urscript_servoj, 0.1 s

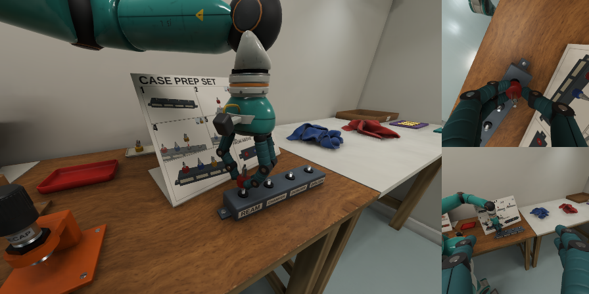R joints 33 60 52 138 -64 92 -72, 277 -248 430, 57 74 -35, 78 -62 -4, 126, tips 0 -75 146, 12 74 147, -12 74 147. L joints 79 64 -72 118 -94 83 166, 389 185 79, 1 0 -100, -8 100 0, 16, tips 0 17 144, 12 -15 146, -12 -17 146. Torso joints 485. Head 41 22. Camera 179 60 239, 70 60 -38, 65 -76 0
servoj([0.5795, 1.0520, 0.9024, 2.4095, -1.1195, 1.6032, -1.2543]) # right
rq_move(0) # right
set_thumb([0.000, -0.075, 0.146]) # right
set_index([0.012, 0.074, 0.147]) # right
set_middle([-0.012, 0.074, 0.147]) # right
servoj([1.3749, 1.1154, -1.2617, 2.0678, -1.6398, 1.4518, 2.8960]) # left
rq_move(222) # left
set_thumb([0.000, 0.017, 0.144]) # left
set_index([0.012, -0.015, 0.146]) # left
set_middle([-0.012, -0.017, 0.146]) # left
set_torso([0.485])
set_head([0.7083, 0.3909])

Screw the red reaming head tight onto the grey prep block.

servoj([1.3666, 1.1118, -1.2668, 2.0639, -1.6513, 1.4448, 2.8943]) # left
rq_move(253) # left
set_thumb([0.000, 0.001, 0.137]) # left
set_index([0.012, -0.003, 0.141]) # left
set_middle([-0.012, -0.003, 0.141]) # left
